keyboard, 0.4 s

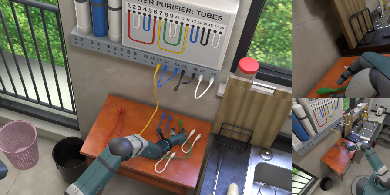R 236 1616 1105, 7 42 91, 100 3 -8, 12, tips 15 28 125, 15 66 126, 7 43 74. Base. Camera 1649, 3 78 63, 100 -4 0

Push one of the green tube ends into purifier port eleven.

> d4 f1 w11
